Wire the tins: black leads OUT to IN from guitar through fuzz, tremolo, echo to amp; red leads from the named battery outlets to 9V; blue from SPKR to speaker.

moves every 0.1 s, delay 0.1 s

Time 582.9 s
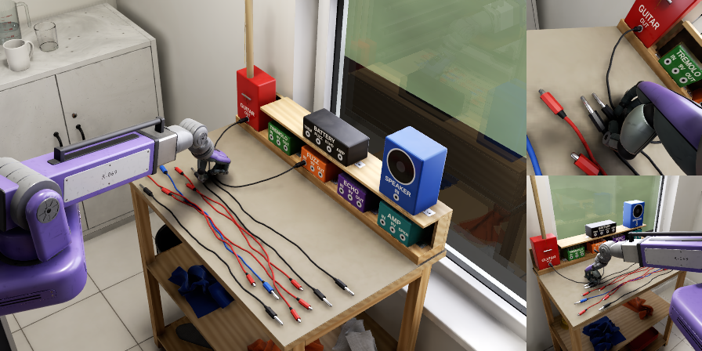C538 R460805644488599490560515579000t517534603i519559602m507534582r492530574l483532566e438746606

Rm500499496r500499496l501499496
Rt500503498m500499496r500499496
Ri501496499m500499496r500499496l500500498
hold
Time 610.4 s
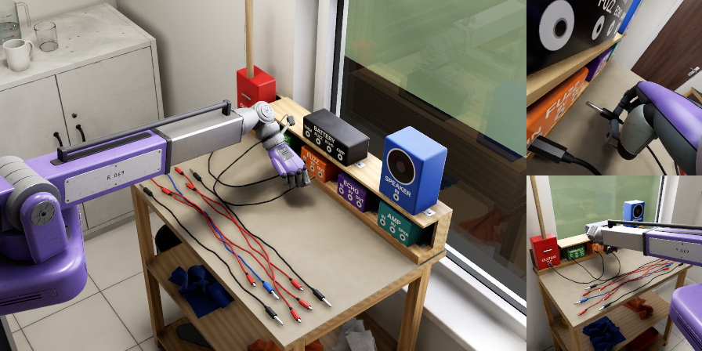C538 R526794621521598496554485417000t517537604i519558604m507533570r492529564l483531557e480746627

R505499503
R504498502
R504498502
R503498501
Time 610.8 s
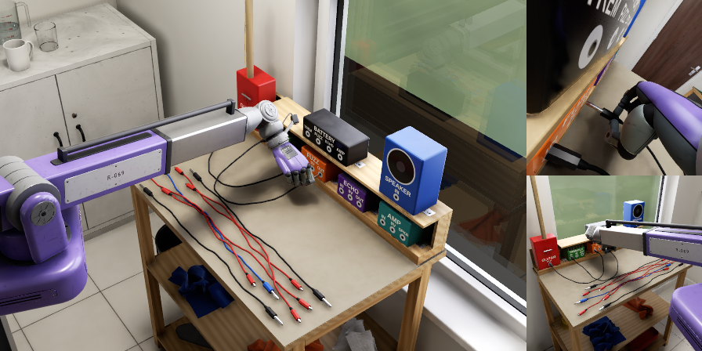C538 R528795623522597497553485417000t517537604i519558604m507533570r492529564l483531557e482746628

R501499500
hold
Rt506524478i505479484
hold
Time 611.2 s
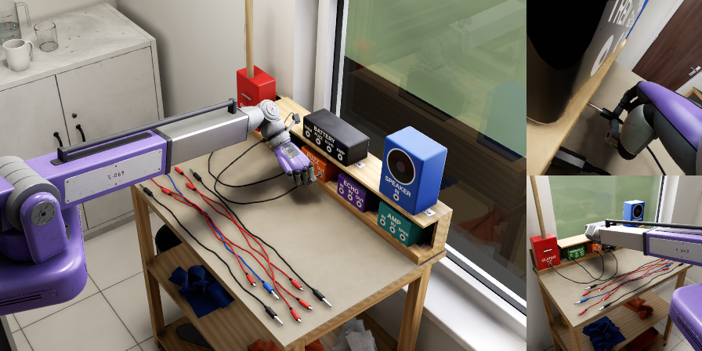C538 R529795624522597497553485417000t517537604i519558604m507533570r492529564l483531557e483746629

R501498500
R504497502500500499500
R507497504
R508498505501500498500
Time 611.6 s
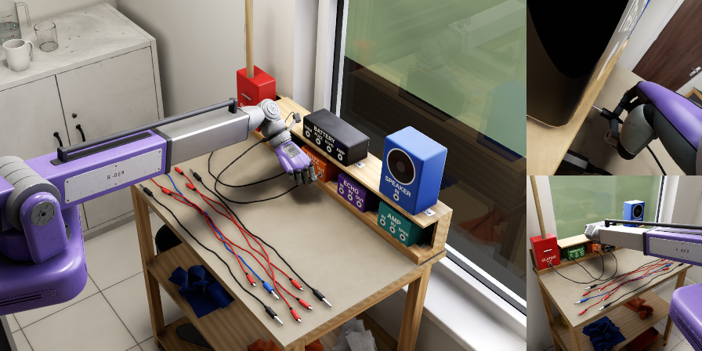C538 R530794625523597497553485417000t517537604i519558604m507533570r492529564l483531557e483746630

R508498505501501498500
R509499505501502498500
R509499505501504498500
R509499505502505498500
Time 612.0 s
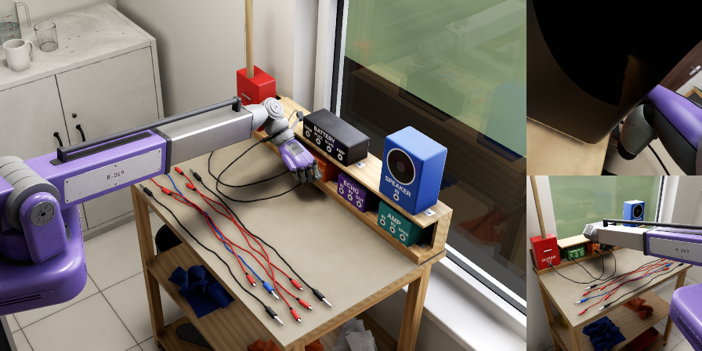C538 R533794627525597497551484416000t516537604i519558604m507533570r492529564l483531557e486746632

R509499506501505499500t506523481i506478480
R508499504
R506499503
R505499502
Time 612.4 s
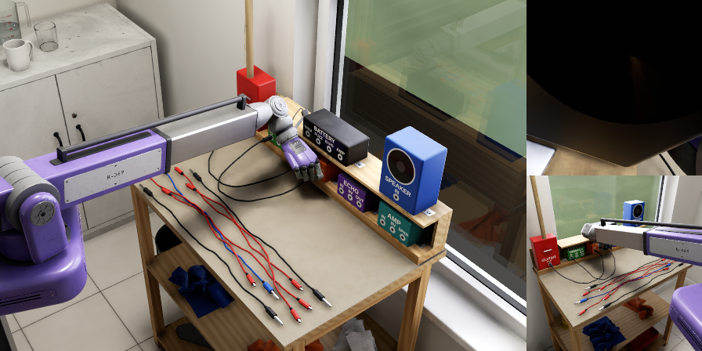C538 R535794629526597497546484413000t514538604i519558604m507533570r492529564l483531557e489746635

hold
Ri505478482
R504499502
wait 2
R503499501t504513492i502488492
Rt501500500i499500500r500500501
R502499500t500499500i499500500r500500499
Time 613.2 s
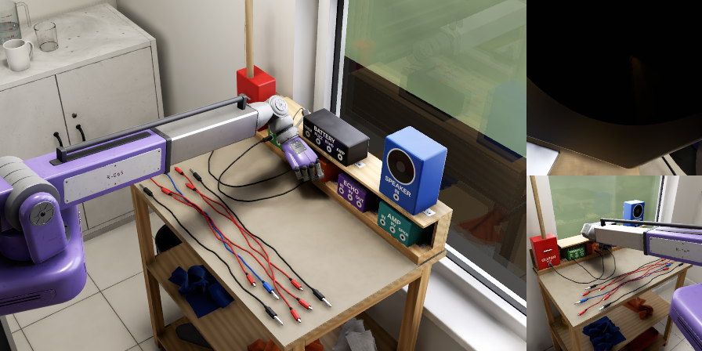C538 R536794629526596497546484413000t513538604i520558603m507533570r492529564l483531557e489747635

R501500499i499500500r500500499
R499500498t501499499i501500500r500500499
R497499497t501499499i500501500
R496498496t501495500i500504500m500500501r500500501l500500501
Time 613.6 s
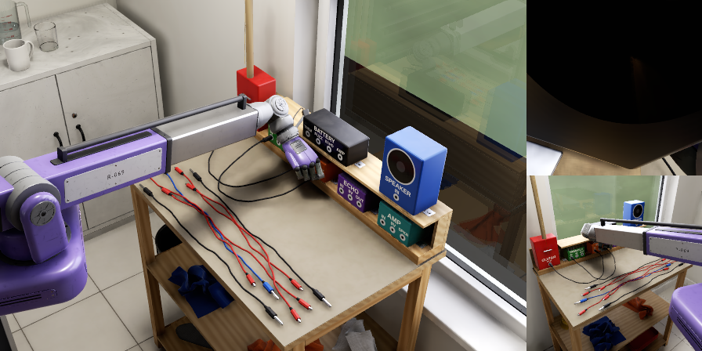C538 R536794629526596497546484413000t513536605i519560604m507533570r493529565l483531557e489746635

R494496495t502494501i499505501m500501508r499501505l500499505
R493493494t503495500m500502509r499501506l500501508
R491490493t503499499m499502509l500501506
R488486491501498500500t502499499i499501500m499503508r500500506l500502508
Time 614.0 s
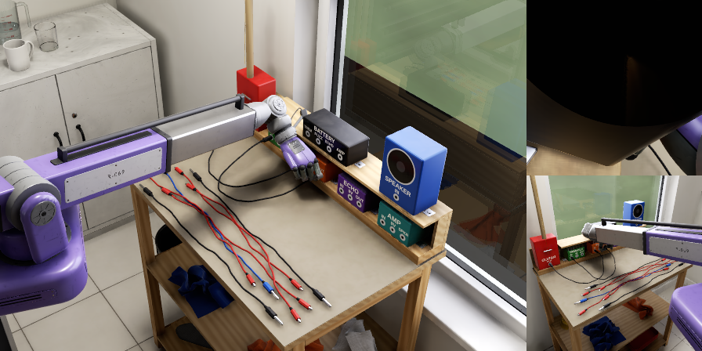C538 R534793627526597497546484413003t515530605i518564605m507533576r492529569l483530561e487745634

R484484490501494501500m499502507r500500505
R478487492501489502500l500501506
R474492496501485502500m500501504r499501502l500501502
R472497500501482503500r499501501l500501502
